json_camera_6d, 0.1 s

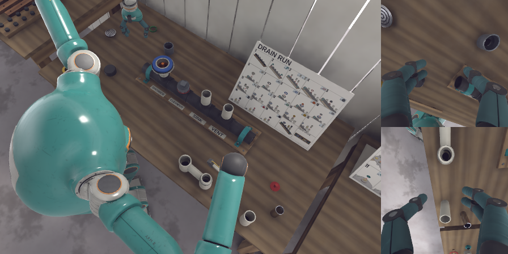R 117 210 943, 0 45 89, 65 -68 34, 67, tips 0 -43 145, 12 42 146, -12 41 146. L -258 -443 1296, -2 45 89, 98 17 -7, 72, tips 0 46 146, 12 -43 147, -12 -42 147. Base. Camera 1101, 1 -45 -89
{"right": {"position": [0.117, 0.210, 0.943], "rotation": [-0.758, -0.583, 0.292, 0.652, -0.678, 0.340], "gripper": 0.067, "thumb": [0.000, -0.043, 0.145], "index": [0.012, 0.042, 0.146], "middle": [-0.012, 0.041, 0.146]}, "left": {"position": [-0.258, -0.443, 1.296], "rotation": [0.187, -0.874, 0.448, 0.982, 0.175, -0.070], "gripper": 0.072, "thumb": [0.000, 0.046, 0.146], "index": [0.012, -0.043, 0.147], "middle": [-0.012, -0.042, 0.147]}, "base": [0.000, 0.000, 0.000]}

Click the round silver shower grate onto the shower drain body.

{"right": {"position": [0.117, 0.209, 0.943], "rotation": [-0.758, -0.583, 0.293, 0.652, -0.677, 0.341], "gripper": 0.068, "thumb": [0.000, -0.043, 0.145], "index": [0.012, 0.042, 0.146], "middle": [-0.012, 0.041, 0.146]}, "left": {"position": [-0.299, -0.468, 1.332], "rotation": [0.187, -0.875, 0.446, 0.982, 0.171, -0.078], "gripper": 0.075, "thumb": [0.000, 0.047, 0.145], "index": [0.012, -0.045, 0.147], "middle": [-0.012, -0.046, 0.147]}, "base": [0.000, 0.000, 0.000]}
